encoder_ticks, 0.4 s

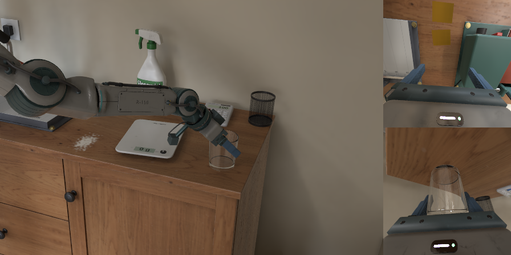R joints 33 42 33 22 -34 19, 633 -826 861, 48 -50 -72, 72 70 0, 79. L joints 44 0 63 0 -107 0, 724 239 955, 0 0 -100, 0 100 0, 110. Torso joints 859. Camera -428 -1066 1444, 85 28 -44, 33 -94 4
2420,2524,2427,2294,1660,2268,79,2552,2048,2762,2048,831,2048,110,859

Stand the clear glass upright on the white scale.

2379,2545,2535,2289,1587,2317,69,2551,2050,2765,2049,830,2047,110,859
